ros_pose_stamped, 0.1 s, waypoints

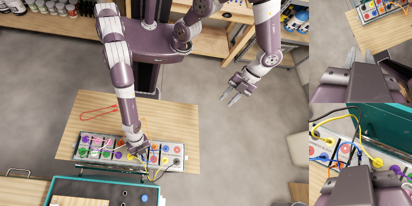R 629 45 67, 44 27 -86, 53 -85 1, 11. L 383 386 296, 38 -25 -89, -56 -83 -1, 30. Base. Camera 706 28 873, -42 6 -90, -8 99 11
right_pose: {position: {x: 0.6289, y: 0.0454, z: 0.0672}, orientation: {x: -0.926, y: -0.264, z: -0.260, w: 0.070}}
right_gripper: {position: 0.0114}
left_pose: {position: {x: 0.3832, y: 0.3861, z: 0.2960}, orientation: {x: 0.931, y: -0.284, z: 0.222, w: 0.065}}
left_gripper: {position: 0.0304}
base: {forward: 0.0000, left: 0.0000, turn_left: 0.000}

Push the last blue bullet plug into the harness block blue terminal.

right_pose: {position: {x: 0.6273, y: 0.0447, z: 0.0624}, orientation: {x: -0.926, y: -0.265, z: -0.258, w: 0.070}}
right_gripper: {position: 0.0001}
left_pose: {position: {x: 0.3837, y: 0.3861, z: 0.2956}, orientation: {x: 0.930, y: -0.285, z: 0.222, w: 0.066}}
base: {forward: 0.0002, left: 0.0000, turn_left: -0.001}
